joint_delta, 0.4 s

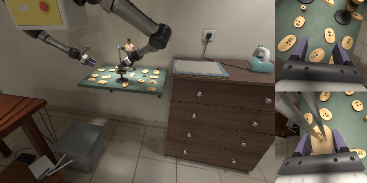R joints 20 56 -63 100 111 -40 92, 351 -201 956, 0 81 -58, 100 0 0, 57. L joints 51 42 -109 102 -32 -8 -97, 388 73 945, 29 -78 -56, -94 -35 0, 67. Torso joints 572. Base. Camera -641 -605 1340, 83 23 -51, 25 -97 -3

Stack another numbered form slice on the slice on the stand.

R487478502462503502471515 L499500501500500500500500
